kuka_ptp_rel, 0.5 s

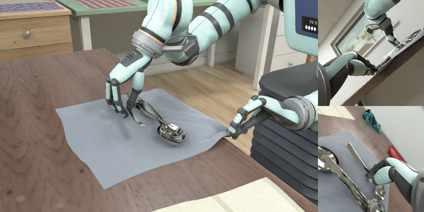R joints 69 17 -28 93 59 -123 87, 626 -39 21, 0 0 -100, 100 2 0, 0, tips 13 38 104, 18 46 105, 3 43 105. L joints 53 48 -79 134 -15 -116 130, 481 102 8, 85 -5 -52, -53 0 -85, 0, tips 7 -42 103, 20 -41 105, 3 -54 104. Torso joints 121. Base. Camera 820 452 290, -42 -79 -44, -88 47 1

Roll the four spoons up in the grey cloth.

R: GRIP(2.9)
R: SET_thumb({thumb_x -1.2, thumb_y -11.1, thumb_z 2.0})
R: SET_index({index_x 0.0, index_y 9.2, index_z 1.2})
R: SET_middle({middle_x 0.1, middle_y 7.4, middle_z 0.8})
